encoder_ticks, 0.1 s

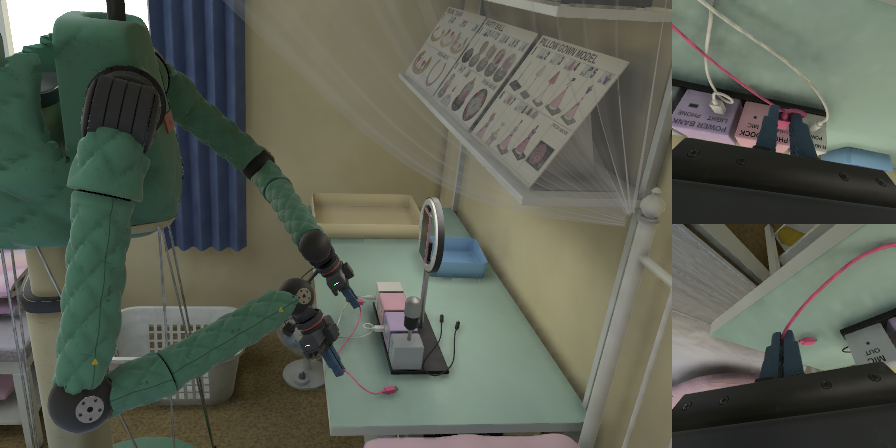R joints -14 24 -19 124 -13 -84 60, 525 -283 56, 48 -30 -83, 54 84 0, 3. L joints 44 32 -87 111 11 -75 79, 633 -3 70, 56 -8 -82, 15 99 0, 15. Torso joints 873. Base. Camera 213 -1445 959, 22 89 -40, 98 -22 5
1884,2315,1833,3456,1899,1098,2731,3,2548,2412,1058,3315,2178,1192,2941,15,873,0,0,2048

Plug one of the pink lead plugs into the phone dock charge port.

1852,2317,1827,3451,1875,1128,2749,0,2549,2403,1063,3278,2184,1213,2939,0,873,0,0,2048
